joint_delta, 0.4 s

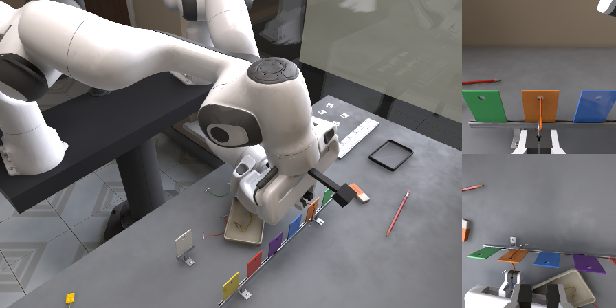R joints -5 57 33 58 -22 56 -154, 858 -147 965, 21 20 -96, -6 -97 -22, 12. L joints 35 62 -2 68 -129 39 -37, 804 -72 866, 98 -6 -17, -6 -100 0, 1. Camera 1052 -576 1458, -51 57 -65, 75 66 0

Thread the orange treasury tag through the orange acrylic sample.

R428449536553503517474500 L440514555459701377269499
